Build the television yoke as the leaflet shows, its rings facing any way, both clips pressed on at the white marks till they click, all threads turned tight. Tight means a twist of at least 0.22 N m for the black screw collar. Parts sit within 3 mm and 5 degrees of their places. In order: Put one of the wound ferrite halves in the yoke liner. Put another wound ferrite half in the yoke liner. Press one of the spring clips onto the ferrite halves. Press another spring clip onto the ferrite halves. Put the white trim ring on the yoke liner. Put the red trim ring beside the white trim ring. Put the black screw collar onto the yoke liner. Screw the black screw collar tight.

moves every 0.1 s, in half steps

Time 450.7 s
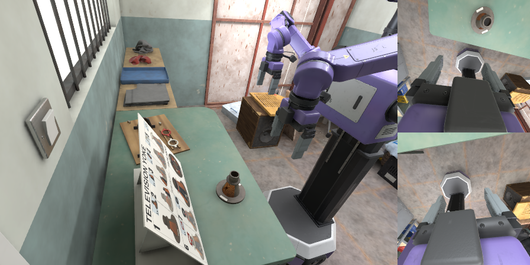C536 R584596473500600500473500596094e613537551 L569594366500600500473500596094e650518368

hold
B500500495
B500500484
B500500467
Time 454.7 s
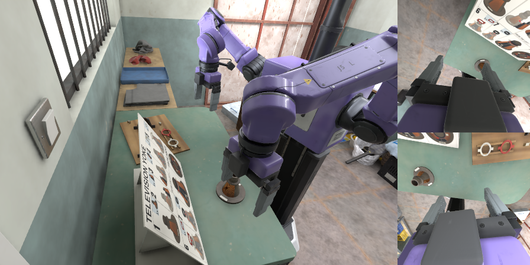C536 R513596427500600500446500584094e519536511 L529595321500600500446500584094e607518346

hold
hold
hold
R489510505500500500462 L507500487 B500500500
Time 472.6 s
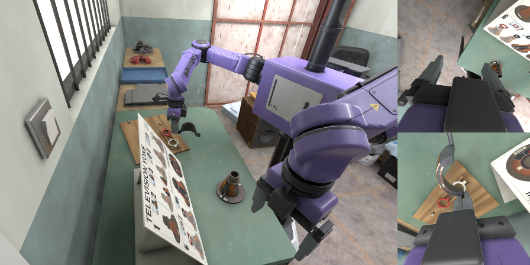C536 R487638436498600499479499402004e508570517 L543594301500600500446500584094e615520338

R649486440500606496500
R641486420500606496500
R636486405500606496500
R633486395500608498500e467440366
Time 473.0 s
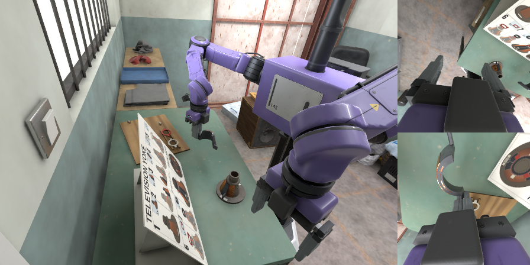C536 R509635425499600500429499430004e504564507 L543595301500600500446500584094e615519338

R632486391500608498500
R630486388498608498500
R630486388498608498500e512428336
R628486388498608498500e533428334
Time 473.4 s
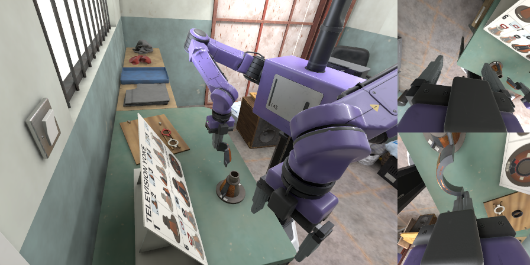C536 R529633408499600501402499481004e502553483 L543595301500600500446500584094e615519338

R630488388498608498500e551434334
R628494388498606498500e566442340
R621526396496598500500e572466344
R606562406496588500500e571494354
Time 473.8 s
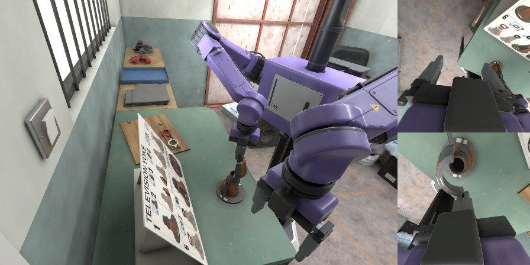C536 R548633391499600501407499538004e511543456 L543595301500600500446500584094e615519338

R579596432496564500500e556524379
R551608457496542498500e537544407
R524596478e520542442
R511572493e508536465
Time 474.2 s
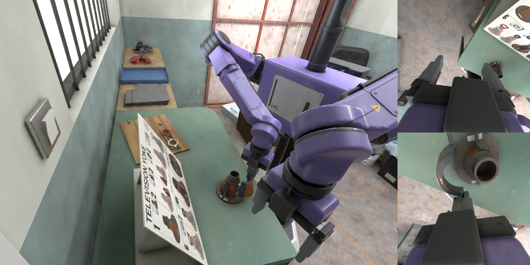C536 R559648382500600501422499563004e519548439 L543595301500600500446500584094e615519338

R504542498498504500500
R502520500
hold
hold
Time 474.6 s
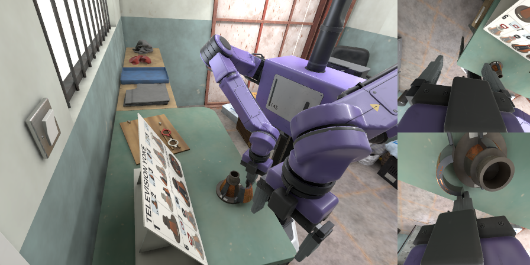C536 R559654381500600501423500564004e519550437 L543595301500600500446500584094e615519338

hold
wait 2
R496506504
R491514507
R485522513
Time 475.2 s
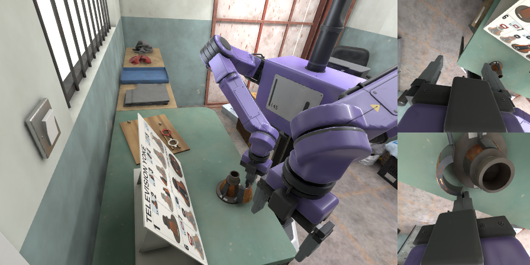C536 R559655382500600501423500564004e519551437 L543595301500600500446500584094e615519338

R480524516
R478520518
R480512518498498502500
R482506514
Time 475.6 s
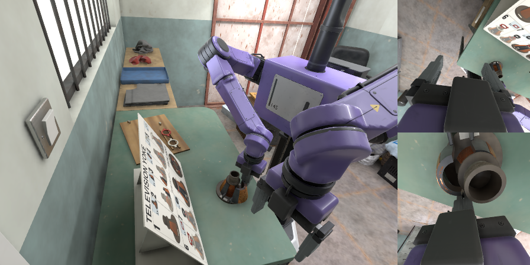C536 R556658384500600500423500564004e517552439 L543595301500600500446500584094e615519338

R487504511
R491502507
Re493508505
hold
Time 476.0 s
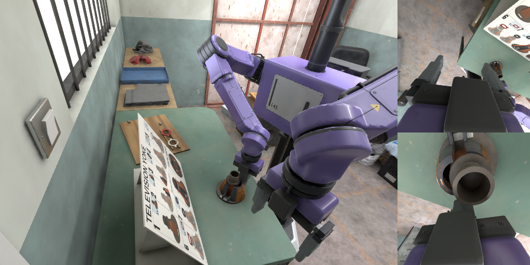C536 R554659386499600499423500563004e516551440 L543595301500600500446500584094e615519338

hold
hold
hold
R500502500502502498510
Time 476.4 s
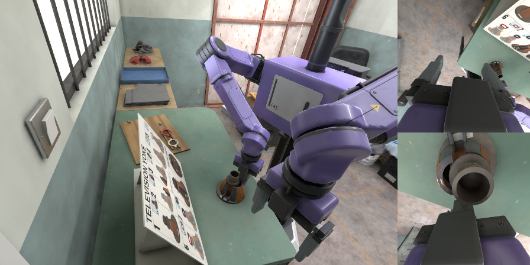C536 R554659386499600499423500563004e516552440 L543595301500600500446500584094e615520338

R500502500502502498506
hold
R500500502500500500500
R500492502
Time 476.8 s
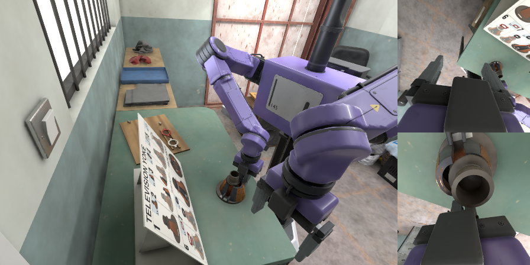C536 R554659386500600500423500564010e516553440 L543595301500600500446500584094e615520338

R500480502
R500468500
R500464500
R500468500
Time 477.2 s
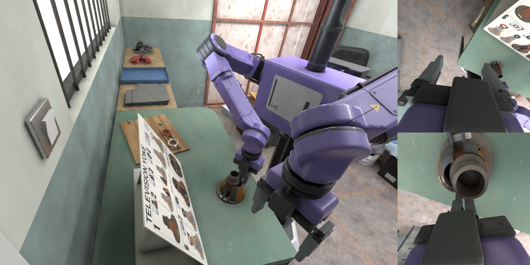C536 R554655386500600500423500564010e516550442 L543595301500600500446500584094e615520338

hold
hold
hold
hold
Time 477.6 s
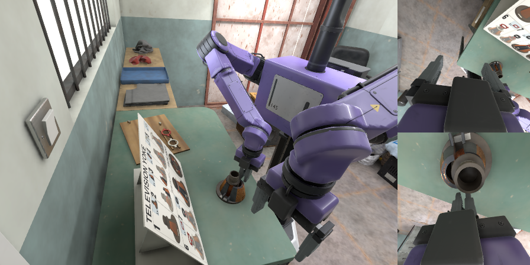C536 R554653386500600500423500564010e516548443 L543595301500600500446500584094e615520338

R500500500500500500540
R500500500500500500540
R500500500500500500540
R500500500500500500540
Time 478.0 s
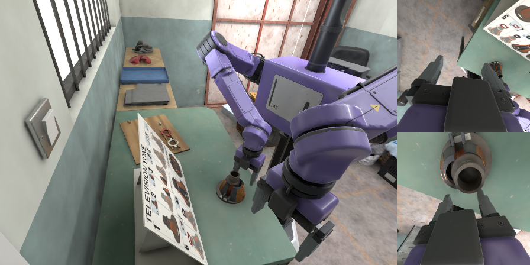C536 R554653386500600500423500564076e516548443 L543595301500600500446500584094e615520338

R500500500500500500532
hold
R498498500
R488498499
R474498495
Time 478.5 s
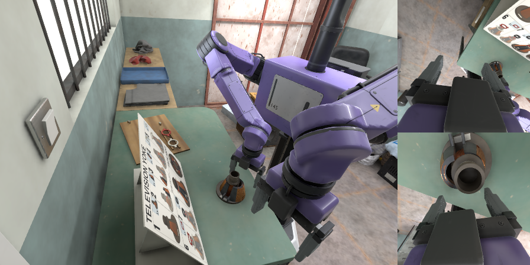C536 R553652386500600500423500564094e516548443 L543595301500600500446500584094e615520338

R463500484
R457500470e488520503
R456500459e490524497
R458500458e492524495
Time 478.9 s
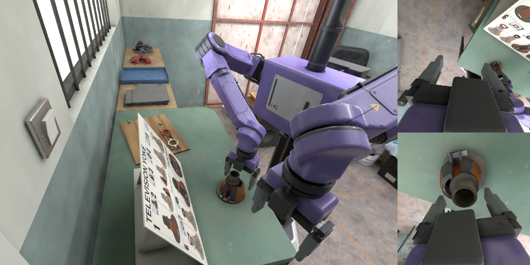C536 R547652382500600500423500564094e514551443 L543594301500600500446500584094e615519338

R463500466e494518495
R470500475
R481498486
R489500493
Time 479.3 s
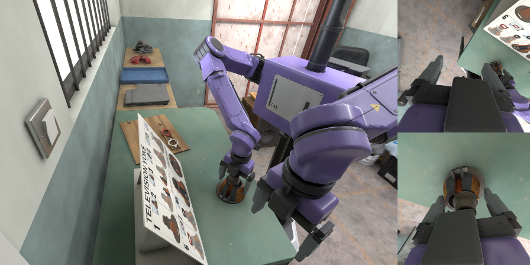C536 R542652377500600500423500564094e513553443 L543595301500600500446500584094e615519338

R496500498
hold
hold
R498500502500500500471
hold
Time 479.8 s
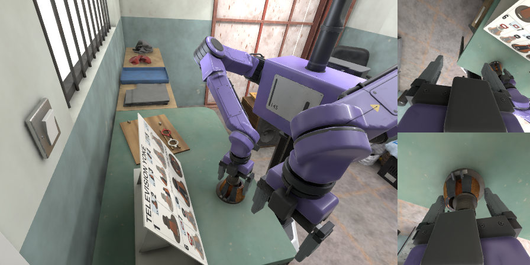C536 R542652377500600500423500564085e513553443 L543595301500600500446500584094e615519338

hold
hold
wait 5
R500500502500500500515
hold
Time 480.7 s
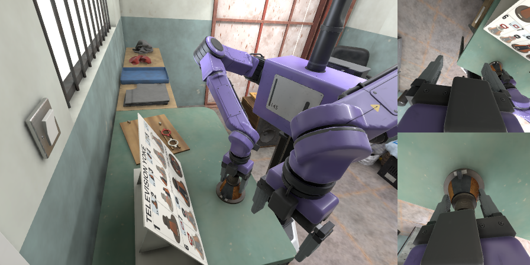C536 R541652377500600500423500564081e513553443 L543595301500600500446500584094e615519338

hold
hold
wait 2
R500482500
R500462500
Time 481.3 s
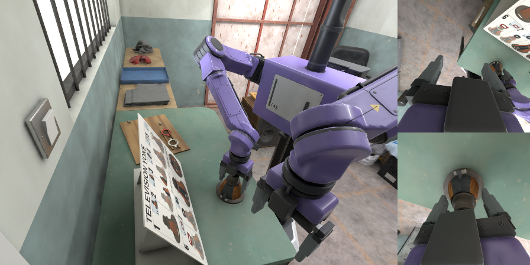C536 R541652377500600500423500564082e513553443 L543595301500600500446500584094e615519338

R500426500e502464524
R495398506e502450538
R477382528500504500500e495440566
R456384558500506500500e486438597
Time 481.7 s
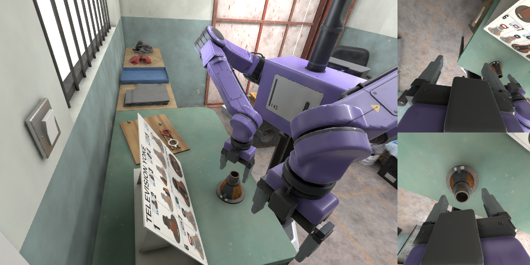C536 R540636379500600500424500564082e514546449 L543595301500600500446500584094e615519338

R430414594502510500500e475452626
R412450620502512500500e468476643
R398486635502516500500e467498653
R394508640502516498500e472514658
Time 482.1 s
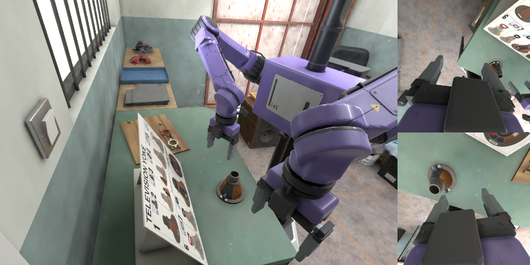C536 R526628397500600499428500570082e509540470 L543595301500600500446500584094e615519338

R393518642502516498500e482526659
R395522644502516500500e494536658
R395522644502516500500e504546657
R395524642502516500500e517552654
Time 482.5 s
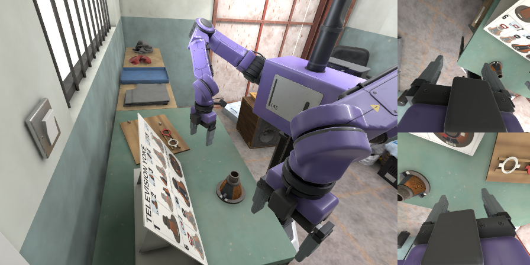C536 R509631419500600499434501575082e507545495 L543595301500600500446500584094e615519338

R395524642502516500500e528560645
R395524642502516500500e537570636
R393522642502516500500e544578627
R393522642502516500500e549584613
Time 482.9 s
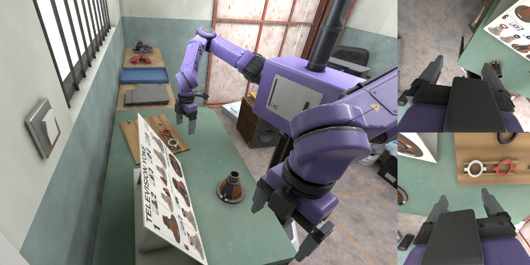C536 R492634441500600499441501581082e512556518 L543595301500600500446500584094e615519338

R393524644502516500500
R393526644504516500500
R393526644504516500500
R396526640504516500500
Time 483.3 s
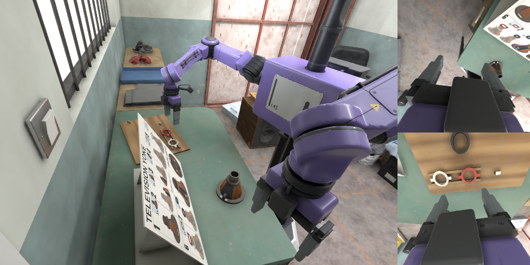C536 R476637463501600499448501586082e520569532 L543595301500600500446500584094e615519338

R404530631502514500500
R416534614502512500500
R439538584
R463538553502506502500
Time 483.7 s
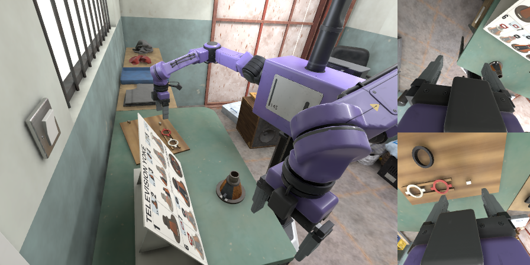C536 R464642479501600499453501588082e524575536 L543594301500600500446500584094e615519338

R483530526
hold
hold
hold
hold
